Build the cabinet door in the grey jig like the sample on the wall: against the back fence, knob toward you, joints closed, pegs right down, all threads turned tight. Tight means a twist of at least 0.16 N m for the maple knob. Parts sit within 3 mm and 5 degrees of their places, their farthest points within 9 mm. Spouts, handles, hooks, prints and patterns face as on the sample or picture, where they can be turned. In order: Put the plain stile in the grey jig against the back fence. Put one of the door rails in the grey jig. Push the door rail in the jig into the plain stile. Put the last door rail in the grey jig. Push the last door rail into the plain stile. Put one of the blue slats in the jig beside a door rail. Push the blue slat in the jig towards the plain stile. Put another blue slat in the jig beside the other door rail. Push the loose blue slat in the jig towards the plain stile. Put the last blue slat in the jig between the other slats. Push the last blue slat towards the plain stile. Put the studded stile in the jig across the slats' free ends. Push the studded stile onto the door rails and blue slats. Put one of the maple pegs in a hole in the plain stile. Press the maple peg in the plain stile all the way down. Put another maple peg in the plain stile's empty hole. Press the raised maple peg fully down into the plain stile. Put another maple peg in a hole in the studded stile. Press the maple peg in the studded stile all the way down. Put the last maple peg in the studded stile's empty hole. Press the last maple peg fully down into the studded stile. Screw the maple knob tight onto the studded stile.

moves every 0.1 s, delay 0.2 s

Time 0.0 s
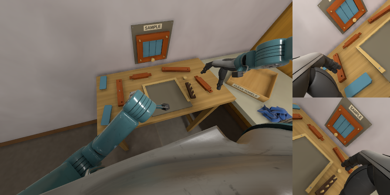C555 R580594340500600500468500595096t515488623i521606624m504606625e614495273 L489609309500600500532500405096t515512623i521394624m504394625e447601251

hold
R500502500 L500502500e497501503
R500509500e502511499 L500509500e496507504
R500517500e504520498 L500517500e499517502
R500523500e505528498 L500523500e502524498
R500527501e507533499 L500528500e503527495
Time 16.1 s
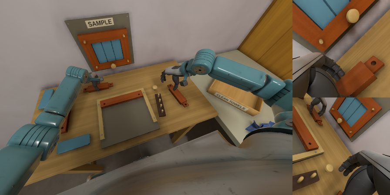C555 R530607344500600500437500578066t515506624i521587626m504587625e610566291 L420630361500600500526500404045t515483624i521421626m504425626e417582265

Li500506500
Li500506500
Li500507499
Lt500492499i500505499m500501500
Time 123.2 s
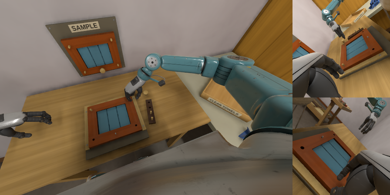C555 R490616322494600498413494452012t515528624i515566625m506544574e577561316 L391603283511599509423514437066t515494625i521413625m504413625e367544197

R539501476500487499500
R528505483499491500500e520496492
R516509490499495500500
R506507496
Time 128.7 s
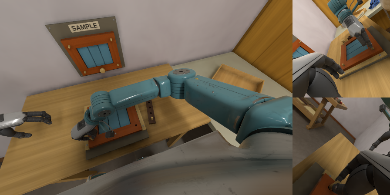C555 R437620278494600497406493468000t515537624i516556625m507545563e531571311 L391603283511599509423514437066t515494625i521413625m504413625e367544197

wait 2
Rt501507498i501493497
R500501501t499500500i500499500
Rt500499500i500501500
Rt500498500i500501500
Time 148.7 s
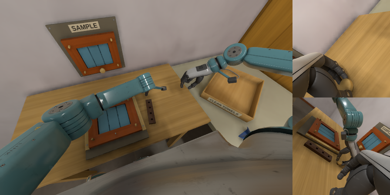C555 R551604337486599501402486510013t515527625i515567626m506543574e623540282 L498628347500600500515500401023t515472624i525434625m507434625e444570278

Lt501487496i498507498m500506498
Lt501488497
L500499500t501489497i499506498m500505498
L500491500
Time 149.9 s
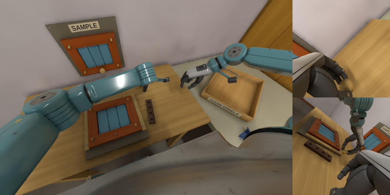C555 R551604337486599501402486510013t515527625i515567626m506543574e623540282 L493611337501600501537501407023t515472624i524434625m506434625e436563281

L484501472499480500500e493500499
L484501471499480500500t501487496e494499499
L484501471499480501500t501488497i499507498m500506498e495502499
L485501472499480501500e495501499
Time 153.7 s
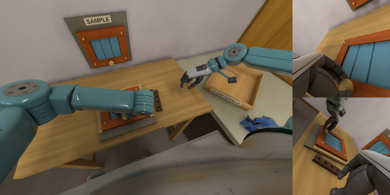C555 R551604336486599501402486510013t515527625i515567626m506543574e623540282 L473618302500600501594501467023t515472624i524435625m506434625e428556282

hold
hold
L500502500500508500500t502486497m500506498e495503498
L500502500500518500500
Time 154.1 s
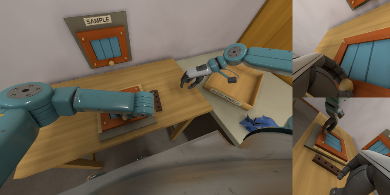C555 R551604337486599501402486510013t515527625i515567626m506543574e623540282 L473619302500600501594501467023t516473624i524435625m506435625e428557282

L500502500500533499500
L500502501499547500500
L499502501499554500500t501488497
L500502501500555500500m500505498
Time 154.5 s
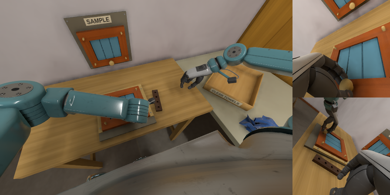C555 R551604337486599501402486510013t515527625i515567626m506543574e623540282 L473619302500600500563500422023t516473625i524435625m506435625e421553282

L500502501500555500500
L500502500500555500500e461473484
L500501500500555500500e465469483
L500502500499555500500
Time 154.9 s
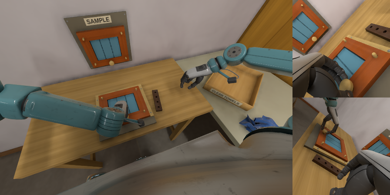C555 R551604337486599501402486510013t515527625i515567626m506543574e623540282 L473619303500600500497500400023t516473625i524435625m506435625e405542277

L500502500499555500500t500486496e489464491
L500502500500555499500
L501502500500555499500
L501501501500552499500t501484496i498507499m500506499
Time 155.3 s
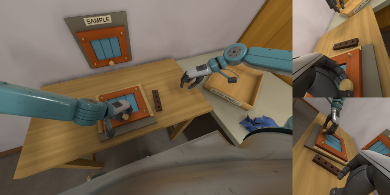C555 R551604337486599501401486510013t515527625i515567626m506543574e623540282 L473620302500600500420500441023t516473624i524435625m506435624e400526273

L501500501500542500500t501482495m500506498e538477513
L500501500500531500500i498508498m500506498
L498502499499526501500t500483495i499507498
L499501500500524501500t499485496i499506498m500504498e511505506
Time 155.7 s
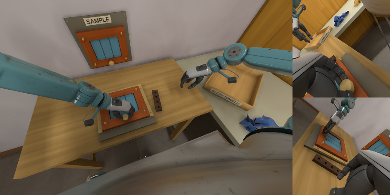C555 R551604337486599501402486510013t515527625i515567626m506543574e623540282 L473620303501600500401501488023t516473624i523435625m506436625e413515278

L501501500500528500500t499488497e504512505
Re500501500 L501501499500540500500e505524508
L501501499500550500500e508533510
L500501500500554501500t500486496e512538510
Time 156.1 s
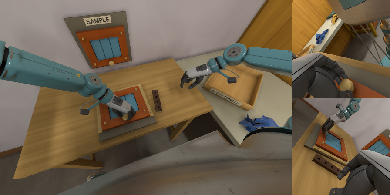C555 R551603336486599501401486510013t515527625i515567626m506543574e623540282 L473619302501600500406501533023t516473624i524435625m506435625e417520280

L500501499500554501500e518541510
L500501499500554501500e522540508
L500501499500554500500t500484496m500506498e525537506
L500501500500555500500i499507498e527534504
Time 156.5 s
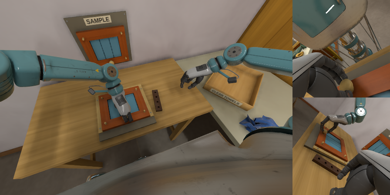C555 R551604336486599501401486510013t515527625i515567626m506543574e623540282 L473619302500600500467500594023t515473624i524435625m506435625e423536284

L500501499500555501500e526530501
L500502499500555501500e522527499
L500502499500554500500e516525497
L500501500500554500500e510520497
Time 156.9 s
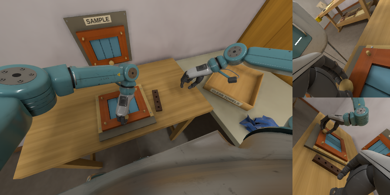C555 R551604337486599501402486510013t515527625i515567626m506543574e623540282 L473619302500600500536500593023t515473624i524435625m507435625e433549285

L499501500500555500500t501486496e503514497
L499502500500555500500e497508498
L499501500500555500500e493502499
L500501500500555500500e487501498
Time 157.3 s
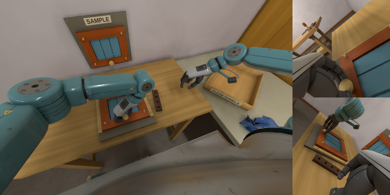C555 R551604337486599501402486510013t515527625i515567626m506543574e623540282 L473620302500600500595500530023t515473624i524435625m507435625e435555284

L499502500500555500500t501484495e480506496
L500501500500554500500t501483495
L500501500500554500500e477475501
L499501501500555500500t501482495i499508498m500507498
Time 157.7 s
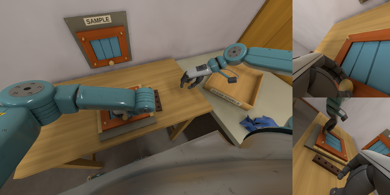C555 R551603336486599501402486510013t515527625i515567626m506543574e623540282 L473619302500600500592500461023t515473624i524435625m507435625e428554283

L499501500500555500500e467475494
L499501500500554500500
L499502500499554500500e459482485
L499502501499554500500e456486480
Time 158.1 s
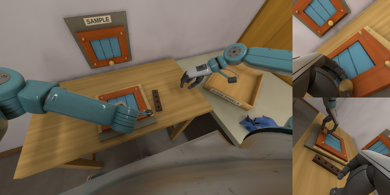C555 R551604337486599501402486510013t515527625i515567626m506543574e623540282 L473620302500600501535501406023t515473624i524435625m507435625e415543281

L499502501499554500500t501483496i499507498
L499502500499555500500e466484479
L499502500499549500500e472493481
L499501500500536499500t501485496m499506498e484496488
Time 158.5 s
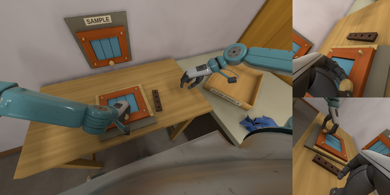C555 R551604337486599501402486510013t515527625i515567626m506543574e623540282 L473620302499600499457499410023t515473624i524435625m507435625e399536273

L499501501500521499500t500486496i499507498m499505498e494496495
L500501501500509499500t500487496i499506498
Lt500487497i499506499
L500501501499500500500
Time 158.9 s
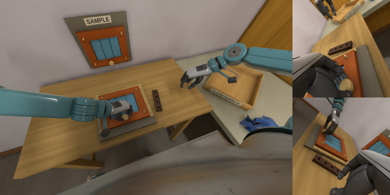C555 R551604337486599501402486510013t515527625i515567626m506543574e623540282 L473620302500600500428500431023t516473624i524435625m506435625e394534270

Lt500484495i499507498m500506498
Lt500485496m500505498
Lt500491498i499504499m500503499
L500501501500499500500t500499500i500501500m500501500e497506498
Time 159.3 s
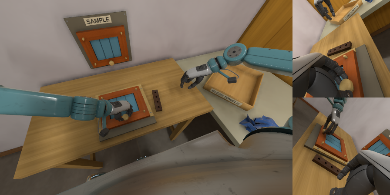C555 R551604337486599501402486510013t515527625i515567626m506543574e623540282 L473620302500600500427500431023t516473624i524435625m506435625e395534270

Lt500501500i500499500m500499500e495508497
Lt500501500i500498500m500498500
L500502500499496500500t500501500i500497500m500497500
L500501500500489500500t500502500i500497500m500497500
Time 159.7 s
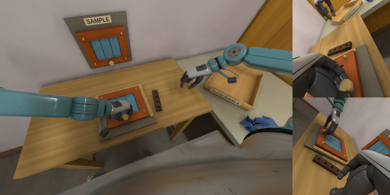C555 R551604336486599501402486510013t515527625i515567626m506543574e623540282 L473620302500600500428500431026t516475625i524433625m506434625e394536270

L500500500500478500500t500507500i500493500m500493500
L500500500500464500500t500508499i500493500m500493500
L500500500500453500500t500505500
L501500499501448500500e528530515
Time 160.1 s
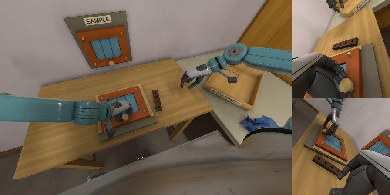C555 R551604337486599501402486510013t515527625i515567626m506543574e623540282 L473620302500600499454499411038t516480624i524427625m506427625e394544269

L501500499501447500500
L501499500501448501500i499500500
L501500500500448501500e545515518
L501500499500448501500e547495521
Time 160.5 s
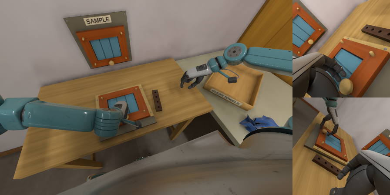C555 R551604337486599501401486510013t515527625i515567626m506543574e623540282 L473620302501600500537499407043t516482625i524425625m506425625e408557275

L501500499500448501500e545485520
L500499500500448501500
L500499500500448501500e530505506
L500500499500448500500e526498505
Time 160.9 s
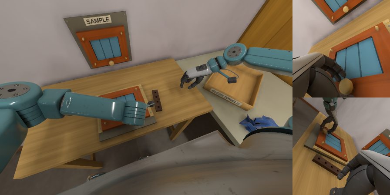C555 R551604336486599501402486510013t515527625i515567626m506543574e623540282 L473620302500600500587500452042t516482625i523425625m506425625e425556282

L501500500500448500500e522494505
L501500501500448500500e516497503
L500500500500448500500
L499500500500448500500e503507498
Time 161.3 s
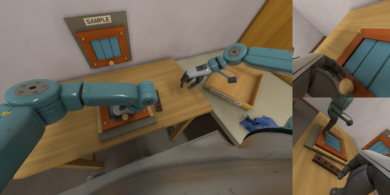C555 R551604336486599501402486510013t515527625i515567626m506543574e623540282 L473620302500600500593500536042t516482625i523425625m506425625e435555283

L499500500500449500500
L500500500500449501500
L500501500500448501500
L500501500501448500500
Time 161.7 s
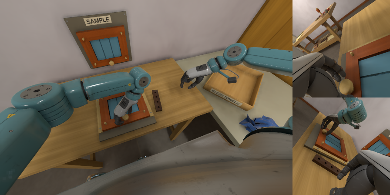C555 R551604337486599501402486510013t515527625i515567626m506543574e623540282 L473620302500600500541501591042t516482625i523425625m506425625e434559282

L499500500501449500500
L499500499500449500500
L500500500500448500500
L500500500500448500500
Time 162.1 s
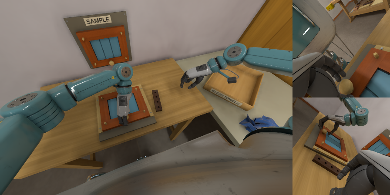C555 R551604337486599501402486510013t515527625i515567626m506543574e623540282 L473620302500600500466500594042t516482625i523425625m506425625e422564278

L499500500500448500500
L499500500500448500500
L500500500500448500500
L500500499500448500500e467511469
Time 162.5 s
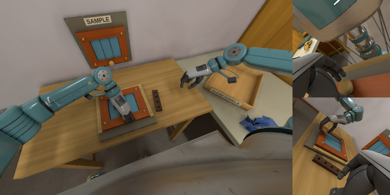C555 R551604337486599501402486510013t515527625i515567626m506543574e623540282 L473620302499600500410499543042t516482625i523425625m506425625e405569268

L500500499500450499500
L500500500500455499500
L501500499500459500500e490514477
L503500499500468500500e512542471
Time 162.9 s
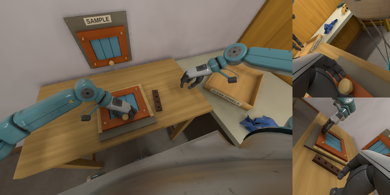C555 R551603336486599501402486510013t515527625i515567626m506543574e623540282 L473619302500600500402499481042t516482625i523425625m506425625e393572257

L502499500501477499500e532562465
L498501500500484500500e535552470
L497502500499492501500
hold
